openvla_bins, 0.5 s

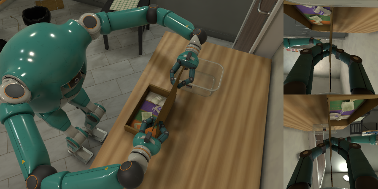R 57 102 760, 37 -49 79, -92 -34 22, 0, tips 0 -9 144, 12 6 144, -12 7 146. L 146 -41 866, -42 88 -21, 90 37 -25, 0, tips 0 9 143, 12 -8 144, -12 -9 145. Base. Camera 818, 1 -58 -82

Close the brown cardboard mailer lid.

110 126 135 108 163 103 0 128 129 127 128 128 128 128 128 128 110 126 134 117 174 109 0 128 124 126 128 132 127 128 133 126 128 128 128
